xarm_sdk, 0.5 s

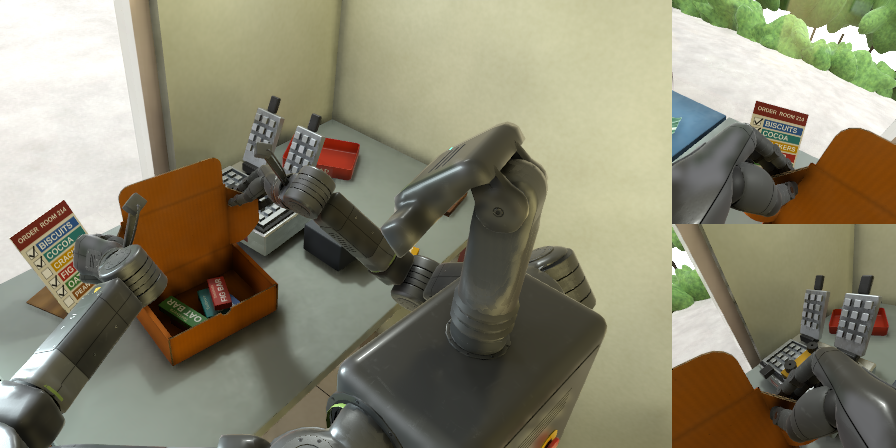R 619 -97 192, 58 49 -65, 65 -76 1, 0, tips 15 36 124, 21 50 125, 4 50 125, -13 50 122, -28 51 110. L 628 144 191, 55 -61 -58, -74 -67 0, 0, tips 16 -37 124, 22 -51 125, 4 -51 125, -13 -50 122, -28 -50 109. Base. Camera -142 413 870, 53 -57 -63, -68 -73 8
right.set_servo_cartesian([618.7, -97.2, 191.7, 179.3, -49.8, 41.3])
right.set_gripper_position(0)
right.move_thumb(15.1, 36.5, 124.1)
right.move_index(20.6, 49.7, 125.0)
right.move_middle(3.8, 50.3, 124.8)
right.move_ring(-12.9, 50.3, 121.8)
right.move_little(-28.3, 50.8, 109.8)
left.set_servo_cartesian([628.4, 143.7, 191.2, -179.7, -54.7, -48.3])
left.set_gripper_position(0)
left.move_thumb(15.5, -37.4, 124.3)
left.move_index(21.7, -50.9, 125.1)
left.move_middle(4.2, -50.6, 125.0)
left.move_ring(-12.6, -50.0, 122.4)
left.move_little(-27.6, -49.9, 109.2)
base.move(0.0, 0.0, 0.0)

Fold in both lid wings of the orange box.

right.set_servo_cartesian([614.1, -85.6, 190.8, 179.7, -49.8, 17.5])
right.move_thumb(16.4, 50.1, 119.5)
right.move_index(20.2, 42.9, 122.2)
right.move_middle(4.2, 47.9, 123.6)
right.move_ring(-12.5, 48.3, 121.0)
right.move_little(-28.0, 49.6, 109.4)
left.set_servo_cartesian([623.7, 140.7, 190.6, -179.5, -55.1, -23.7])
left.move_thumb(16.3, -52.6, 118.6)
left.move_index(20.7, -44.4, 122.4)
left.move_middle(4.4, -46.7, 123.1)
left.move_ring(-12.4, -47.9, 121.9)
left.move_little(-27.5, -49.0, 109.2)
